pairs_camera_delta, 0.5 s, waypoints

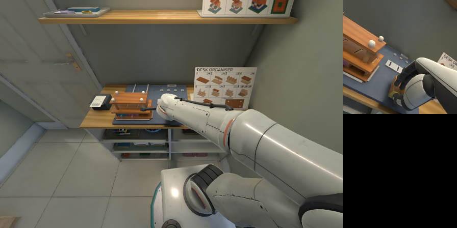R -28 -5 718, -4 53 85, 8 -84 53, 20, tips 21 46 177, 33 87 178, 9 87 178, -14 57 94, -30 56 85. Base. Camera 655, 0 -64 -77

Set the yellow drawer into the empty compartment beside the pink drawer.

position x=+28 y=-9 z=+14 rotation rx=-1.8 ry=-0.9 rz=-5.7 grip=+1 thumb thumb_x=+0 thumb_y=+0 thumb_z=+0 index index_x=+0 index_y=+0 index_z=+0 middle middle_x=+0 middle_y=-1 middle_z=+0 ring ring_x=+0 ring_y=+0 ring_z=+0 little little_x=+1 little_y=+0 little_z=+0 | base forward=+0 left=+0 turn_left=+0.0
